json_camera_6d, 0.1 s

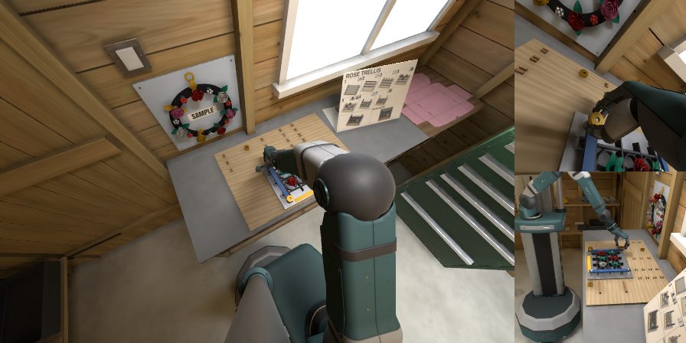R 50 -42 826, -5 46 89, -14 -88 45, 21, tips 15 27 124, 23 63 125, 6 63 124. Base. Head 63 63. Camera 1585, 0 -46 -89
{"arm": {"position": [0.050, -0.042, 0.826], "rotation": [-0.990, 0.098, -0.105, -0.135, -0.882, 0.451], "gripper": 0.021, "thumb": [0.015, 0.027, 0.124], "index": [0.023, 0.063, 0.125], "middle": [0.006, 0.063, 0.124]}, "base": [0.000, 0.000, 0.000], "head": [1.099, 1.098]}

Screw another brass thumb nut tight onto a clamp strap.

{"arm": {"position": [0.052, -0.042, 0.826], "rotation": [-0.975, -0.166, -0.149, 0.083, -0.890, 0.449], "gripper": 0.006, "thumb": [0.018, 0.052, 0.115], "index": [0.021, 0.050, 0.120], "middle": [0.006, 0.052, 0.120]}, "base": [0.000, 0.000, 0.000], "head": [1.098, 1.098]}
